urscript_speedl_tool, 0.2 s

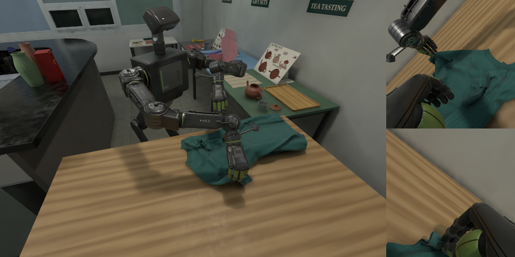R 174 601 430, 2 100 -9, 18 -10 -98, 0, tips 14 38 125, 21 51 125, 5 50 127, -12 47 122, -28 49 110. L 106 510 787, 1 100 2, -4 -2 100, 55, tips 15 -12 124, 21 -81 125, 4 -82 125, -13 -82 121, -28 -85 109. Base. Camera 1488, -2 63 78, 100 3 0

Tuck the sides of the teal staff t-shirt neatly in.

speedl(in_tool([0.010, 0.004, 0.048, -0.40, -0.05, 0.40]), a=5) # right
rq_move(254) # right
set_thumb([0.000, 0.000, 0.000]) # right
set_index([0.000, 0.000, 0.000]) # right
set_middle([0.000, 0.000, 0.000]) # right
set_ring([0.000, 0.000, 0.000]) # right
set_little([0.000, 0.000, 0.000]) # right
speedl(in_tool([-0.035, 0.036, -0.025, 0.00, 0.00, 0.12]), a=5) # left
rq_move(109) # left
set_thumb([0.000, 0.000, 0.000]) # left
set_index([0.000, 0.000, 0.000]) # left
set_middle([0.000, 0.000, 0.000]) # left
set_ring([0.000, 0.000, 0.000]) # left
set_little([0.000, 0.000, 0.000]) # left
set_base([0.000, 0.000, 0.00])
